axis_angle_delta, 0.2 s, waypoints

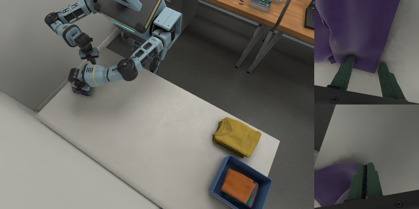R 384 -132 885, 0 0 -100, -67 74 0, 4. L 575 -59 820, 2 -6 -100, -30 95 -6, 43. Base. Camera 800 650 1898, -35 -22 -91, -54 84 1

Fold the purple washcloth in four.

right position: 0.0 0.0 0.0; rotation: 0.03 0.01 -1.00 0.2; gripper: 0.0
left position: 0.0 0.0 -0.3; rotation: 0.92 0.24 0.31 0.2
base: 0.0 0.0 0.0
